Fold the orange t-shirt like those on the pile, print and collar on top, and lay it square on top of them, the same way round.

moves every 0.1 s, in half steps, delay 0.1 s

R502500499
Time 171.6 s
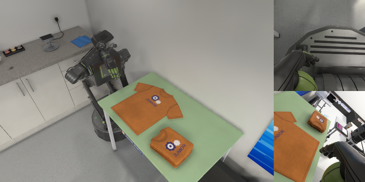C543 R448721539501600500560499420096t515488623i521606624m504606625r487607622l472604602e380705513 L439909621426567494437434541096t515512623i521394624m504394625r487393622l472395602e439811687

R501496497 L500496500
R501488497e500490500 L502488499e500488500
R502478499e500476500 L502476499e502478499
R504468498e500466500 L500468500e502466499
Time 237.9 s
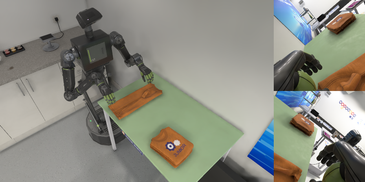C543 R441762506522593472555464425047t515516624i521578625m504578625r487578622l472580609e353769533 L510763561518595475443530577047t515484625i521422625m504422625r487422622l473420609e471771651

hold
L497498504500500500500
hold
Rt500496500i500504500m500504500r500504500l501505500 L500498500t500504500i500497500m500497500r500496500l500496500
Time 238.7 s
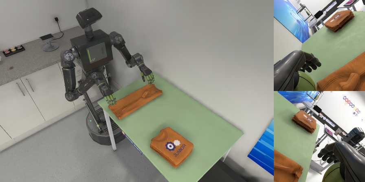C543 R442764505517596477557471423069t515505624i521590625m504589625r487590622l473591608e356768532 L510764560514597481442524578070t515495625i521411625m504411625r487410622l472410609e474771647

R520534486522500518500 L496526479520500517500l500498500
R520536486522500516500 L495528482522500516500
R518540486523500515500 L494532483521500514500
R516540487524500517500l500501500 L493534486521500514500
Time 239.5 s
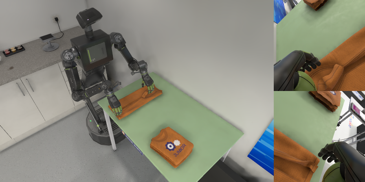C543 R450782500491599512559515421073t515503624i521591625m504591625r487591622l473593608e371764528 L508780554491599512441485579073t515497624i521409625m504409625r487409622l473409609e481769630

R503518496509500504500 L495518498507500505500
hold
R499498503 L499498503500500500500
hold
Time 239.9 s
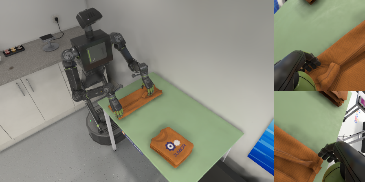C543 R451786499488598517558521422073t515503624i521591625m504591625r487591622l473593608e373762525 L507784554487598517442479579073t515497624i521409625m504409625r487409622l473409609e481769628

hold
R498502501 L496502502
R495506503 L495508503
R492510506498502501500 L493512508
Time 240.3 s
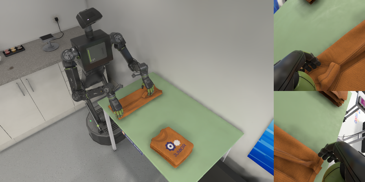C543 R451786500488598517558521422073t515503624i521591625m504591625r487591622l473593608e373762525 L507784554487598517442479579073t515497624i521409625m504409625r487409622l473409609e481769628

R490514512 L489514514499500498500
R489512514 L488512520
R487506518 L485508523
R485504519 L485502523
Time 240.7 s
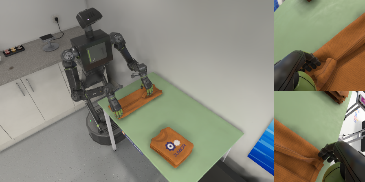C543 R449789502488598516558520421073t515503624i521591625m504591625r487591622l473593608e371764527 L505788557488598516442479579073t515497624i521409625m504409625r487409622l473409609e478770632

R483502520 L483500524
R483502520 L483500524
R484500522 L484500526
R484500522 L486498525
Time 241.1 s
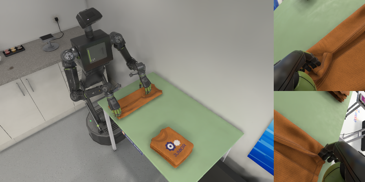C543 R446790506488598516558520421073t515503624i521591625m504591625r487591622l473593608e367766529 L502788562488598516442480579073t515497624i521409625m504409625r487409622l473409609e476771638

R483500520 L486498525
R485498519 L484498526
R486498521 L484498526
R484498522 L486498525
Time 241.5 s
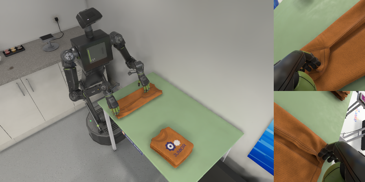C543 R443790511488598516558520421073t515503624i521591625m504591625r487591622l473593608e364767531 L499788568488598516442480579073t515497624i521409625m504409625r487409622l473409609e474771643

R483498520 L486498525
R483498520 L484496526
R485496519 L484496526
R487490518 L483496524
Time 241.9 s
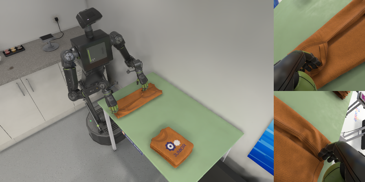C543 R439790515488598516558520421073t515503624i521591625m504591625r487591622l473593608e361769533 L496788573488598516442480579073t515497624i521409625m504409625r487409622l473409609e471771649

R487486518 L483494524
R490482512 L485490523
R496476505497500499500 L488486520
R497474499495500496500 L490480512499502498500
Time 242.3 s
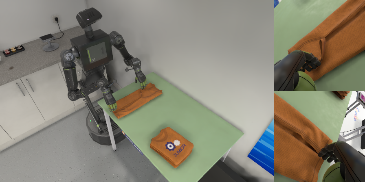C543 R437787518488598516558520421073t515503624i521591625m504591625r487591622l473593608e360769534 L492787578488598516442480579073t515497624i521409625m504409625r487409622l473409609e469771654

R497478499495500494500 L496474505495502496500
R496480500493500495500 L498474501495500496500
R496482500494498496500 L499476498493500495500
R497484499494500496500 L502478495492500493500
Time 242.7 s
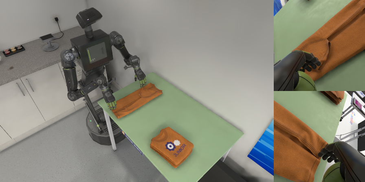C543 R437782517491599511558514420073t515503624i521591625m504591625r487591622l473593608e360769533 L492782579491599513442484580073t515497624i521409625m504409625r487409622l473409609e469771655

R499484498493500495500 L502482495493500495500
R497484499493500495500 L502484495493500495500
R497484499494500496500 L503484496491500496500
R497488499495500496500 L503486496493500495500
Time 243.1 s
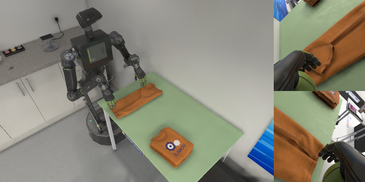C543 R437779517495600506559508420073t515503624i521591625m504591625r487591622l473593608e359769533 L493778578495600507441491580073t515497624i521409625m504409625r487409622l473409609e469770655

R497492499496500497500 L501490497495500496500
R498496501497500499500 L501494497
L499496498
R498498501
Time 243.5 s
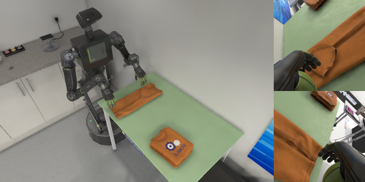C543 R437778517496600504559505419073t515503624i521591625m504591625r487591622l473593608e359768533 L494776577497600504441495581073t515497624i521409625m504409625r487409622l473409609e469770656

hold
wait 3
L496498502
hold
hold
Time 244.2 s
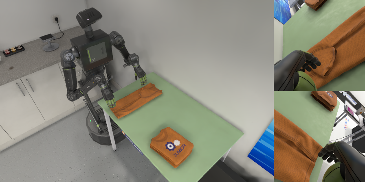C543 R437778517496600504559505419073t515503624i521591625m504591625r487591622l473593608e359768533 L493776577497600504441495581073t515497624i521409625m504409625r487409622l473409609e469770655

hold
B499498500
B497488500
B494474500
B491460500
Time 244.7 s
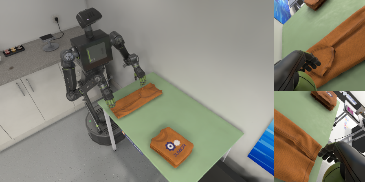C543 R435778516496600503559505419073t515503624i521591625m504591625r487591622l473593608e357768532 L491777576497600504441495581073t515497624i521409625m504409625r487409622l473409609e467770655

B488450500
B487446500
B487447500
B488453499
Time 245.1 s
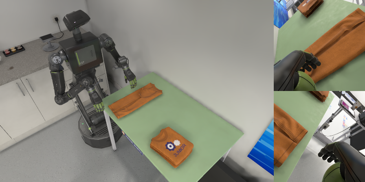C543 R412778506497600504559505419073t515503624i521591625m504591625r487591622l473593608e337768524 L468776566498600504441495581073t515497624i521409625m504409625r487409622l473409609e448771646

B491462499
R506498504 B494475500
B498490501
B500497504
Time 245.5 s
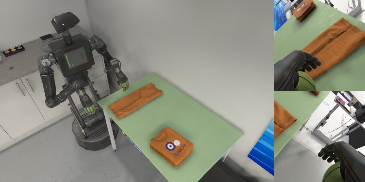C543 R398778500497600504559505419073t515503624i521591625m504591625r487591622l473593608e322768517 L454776561498600505441495581073t515497624i521409625m504409625r487409622l473409609e432770640

B502495509
B504490516
B505484523
B506479530
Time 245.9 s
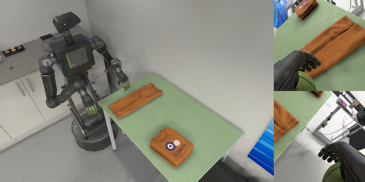C543 R402778500496600503562505422073t515503624i521591625m504591625r487591622l473593608e322768514 L456777563497600504438495578073t515497624i521409625m504409625r487409622l473409609e429770640

B507474536
B509470542
B510467547
B512464553
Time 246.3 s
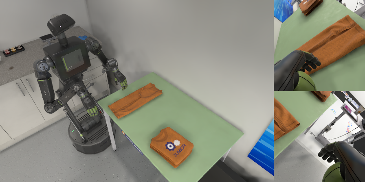C543 R404778495496600503571505429073t515503624i521591625m504591625r487591622l473593608e324768501 L451776563497600504430495571073t515497624i521409625m504409625r487409622l473409609e417770637

B513461558
B515457563
B516454567
B517451570
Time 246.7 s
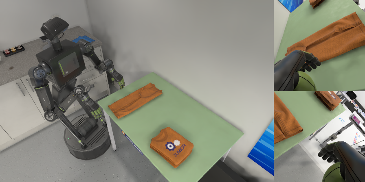C543 R411778489495600502582505443073t515503624i521591625m504591625r487591622l473593608e331768481 L444776565496600503418495557073t515497624i521409625m504409625r487409622l473409609e398770632

B517449574
B518448577
B519446580
B520445582
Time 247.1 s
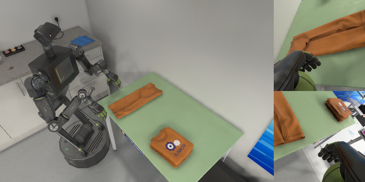C543 R421778484495600501593505464073t515503624i521591625m504591625r487591622l473593608e344768458 L436776565496600502407495536073t515497624i521409625m504409625r487409622l473409609e376770620

B520444582
B520443582
B520443583
B521444583
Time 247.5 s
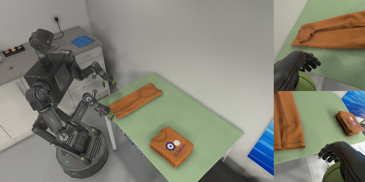C543 R433778480495600500599505488073t515503624i521591625m504591625r487591622l473593608e365768436 L427776563495600501401495512073t515497624i521409625m504409625r487409622l473409609e355770601

B520445582
B519445581
B519447579
B518448576
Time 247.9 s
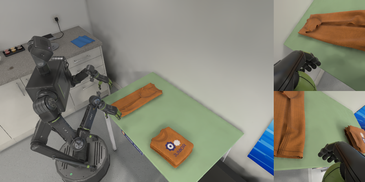C543 R445778480495600499599505514073t515503624i521591625m504591625r487591622l473593608e391768421 L419776559495600500401495486073t515497624i521409625m504409625r487409622l473409609e340770578

B517451572
B516453568
B515456565
B514458561
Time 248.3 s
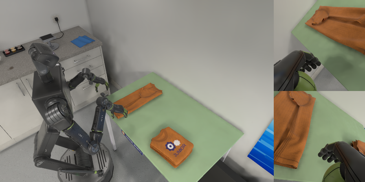C543 R456778483496600498594505535073t515503624i521591625m504591625r487591622l473593608e416768413 L413776553495600499406495465073t515497624i521409625m504409625r487409622l473409609e332770554

B513461556
B512465551
B510469545
B508473539
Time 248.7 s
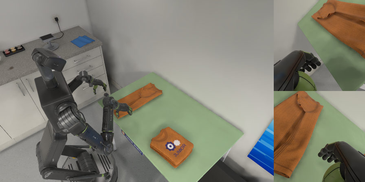C543 R464778486496600497586505550073t515503624i521591625m504591625r487591622l473593608e437768410 L410776548495600498414495450073t515497624i521409625m504409625r487409622l473409609e329770535

B507478533
B506482527
B504486520
B502490513
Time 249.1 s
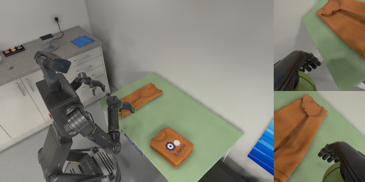C543 R468778489496600497581505558073t515503624i521591625m504591625r487591622l473593608e450768411 L408776546496600497419495442073t515497624i521409625m504409625r487409622l473409609e329770523

B501495506
hold
hold
hold
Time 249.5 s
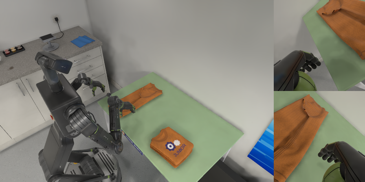C543 R469778489496600496580505559073t515503624i521591625m504591625r487591622l473593608e453768411 L408776545496600497420495441073t515497624i521409625m504409625r487409622l473409609e329770520

hold
hold
hold
B504498500
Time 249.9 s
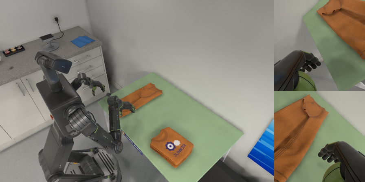C543 R469778489496600496580505559073t515503624i521591625m504591625r487591622l473593608e453768411 L408776545496600497420495441073t515497624i521409625m504409625r487409622l473409609e329770521

B515495500
B529490500
B541485500
B549482500
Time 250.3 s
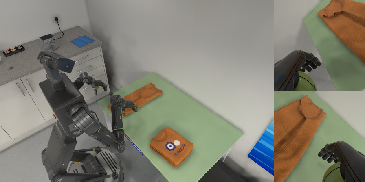C543 R476777492497600497580504559073t515503624i521591625m504591625r487591622l473593608e459768413 L415776548496600498420496441073t515497624i521409625m504409625r487409622l473409609e336770523

B550482500
B546483500
B537486500
B525491500
